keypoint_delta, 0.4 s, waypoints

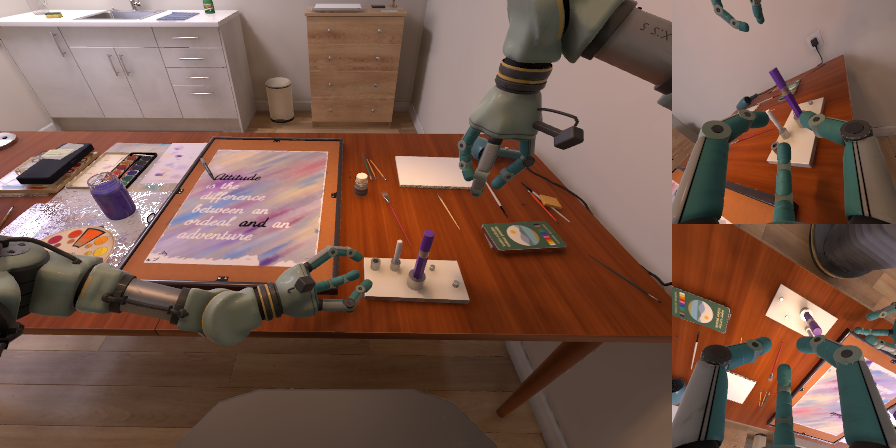R 242 283 419, 0 100 0, -100 0 6, 33, tips 0 -25 146, 21 13 146, -21 12 146. L 39 441 352, 92 4 40, 40 1 -92, 41, tips 0 29 146, 24 -14 146, -25 -14 146. Base. Head 0 42. Camera 1309, 0 67 74, 100 0 0

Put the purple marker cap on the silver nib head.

done
